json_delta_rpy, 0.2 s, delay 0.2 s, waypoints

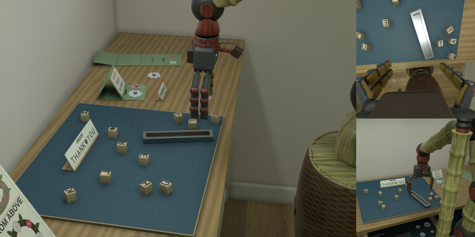R 475 30 142, 0 0 -100, -6 -100 0, 132. Base. Camera 331 1352 811, 14 -87 -47, -99 -16 1

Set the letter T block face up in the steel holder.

{"arm": {"position": {"x": 18.6, "y": -43.7, "z": -15.5}, "rotation": {"roll": 0.1, "pitch": 0.0, "yaw": -30.8}, "grip": 0.64}, "base": {"forward": 0.8, "left": 0.0, "turn_left": 0.0}}
